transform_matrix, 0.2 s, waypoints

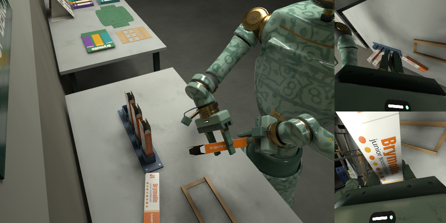R 524 26 227, 12 71 -70, 14 -71 -69, 53. L 422 18 203, 14 -71 -69, 66 59 -47, 11. Base. Camera 949 297 847, -44 -58 -68, -78 62 -2
right matrix: 0.983 0.144 0.116 0.524 0.021 -0.707 0.707 0.026 0.184 -0.692 -0.698 0.227; gripper: 0.053
left matrix: -0.737 0.661 0.144 0.422 0.389 0.588 -0.709 0.018 -0.553 -0.466 -0.690 0.203; gripper: 0.011
base: 0.000 0.000 0.000

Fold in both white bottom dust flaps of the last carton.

right matrix: 0.982 0.142 0.121 0.525 0.016 -0.711 0.703 0.026 0.186 -0.689 -0.701 0.227; gripper: 0.050
left matrix: -0.815 0.562 0.141 0.421 0.312 0.631 -0.710 0.016 -0.488 -0.535 -0.690 0.205
base: 0.001 0.001 0.000
